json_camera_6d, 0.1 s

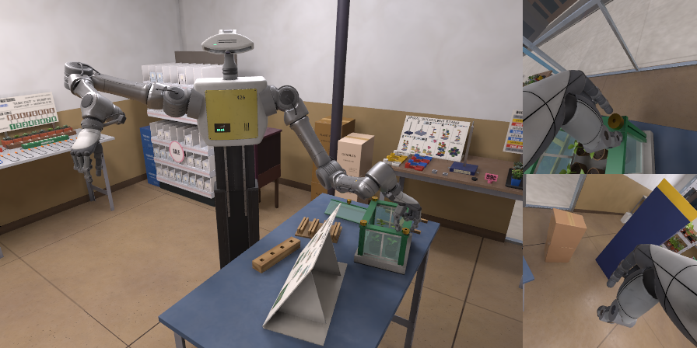R -538 5 1130, 2 93 37, -12 37 -92, 21, tips 14 24 134, 17 77 136, 7 47 80, -11 43 71. L 525 196 1275, 1 93 36, -100 3 -5, 20, tips 14 -25 134, 16 -76 136, 6 -47 80, -11 -43 71. Base. Camera 851, -2 -93 -37
{"right": {"position": [-0.538, 0.005, 1.130], "rotation": [0.992, 0.028, -0.122, -0.124, 0.366, -0.922], "gripper": 0.021, "thumb": [0.014, 0.024, 0.134], "index": [0.017, 0.077, 0.136], "middle": [0.007, 0.047, 0.080], "ring": [-0.011, 0.043, 0.071]}, "left": {"position": [0.525, 0.196, 1.275], "rotation": [0.058, 0.362, -0.930, -0.998, 0.034, -0.049], "gripper": 0.020, "thumb": [0.014, -0.025, 0.134], "index": [0.016, -0.076, 0.136], "middle": [0.006, -0.047, 0.080], "ring": [-0.011, -0.043, 0.071]}, "base": [0.000, 0.000, 0.000]}

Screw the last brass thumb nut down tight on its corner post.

{"right": {"position": [-0.538, 0.005, 1.130], "rotation": [0.992, 0.027, -0.123, -0.124, 0.367, -0.922], "gripper": 0.021, "thumb": [0.014, 0.024, 0.134], "index": [0.016, 0.077, 0.135], "middle": [0.007, 0.047, 0.080], "ring": [-0.011, 0.043, 0.071]}, "left": {"position": [0.523, 0.196, 1.273], "rotation": [0.239, 0.363, -0.901, -0.971, 0.114, -0.212], "gripper": 0.020, "thumb": [0.014, -0.025, 0.134], "index": [0.016, -0.076, 0.136], "middle": [0.006, -0.047, 0.080], "ring": [-0.011, -0.043, 0.070]}, "base": [0.000, 0.000, 0.000]}
